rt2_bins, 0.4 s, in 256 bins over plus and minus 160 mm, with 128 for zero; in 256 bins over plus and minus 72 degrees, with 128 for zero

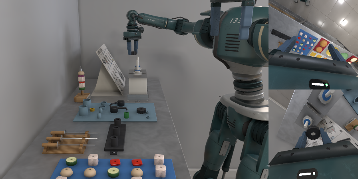R 337 -593 1121, -1 0 -100, 83 56 0, 45. L 351 348 1294, 0 0 -100, 0 100 0, 110. Base. Camera 763 942 1341, -26 -93 -27, -96 27 0

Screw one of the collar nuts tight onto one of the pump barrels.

0 108 128 123 128 128 128 159 128 128 128 128 128 128 0 128 128 128
